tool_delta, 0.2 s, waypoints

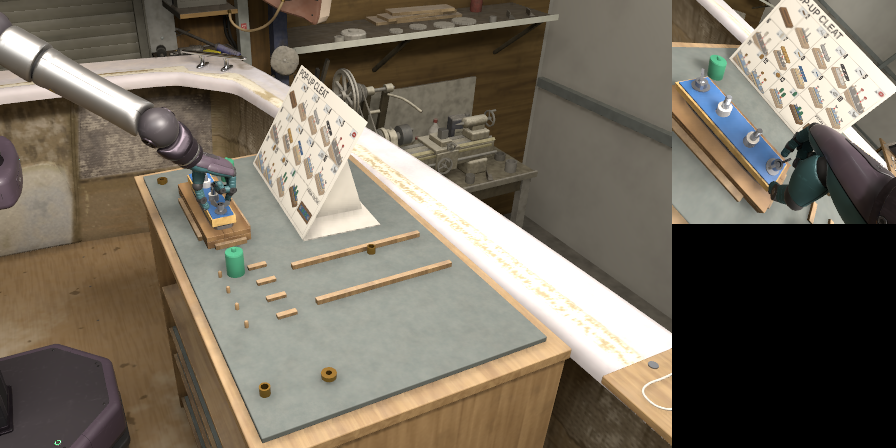R -260 685 1225, 0 100 1, 78 -1 63, 24, tips 15 19 124, 15 74 125, 6 43 74, -10 40 66, -21 39 60. Base. Camera 792, 0 52 85, 100 0 0

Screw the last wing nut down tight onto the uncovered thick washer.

R481488500500500500501t500499500i500501500m500500500r500500500l500500500 B500500500
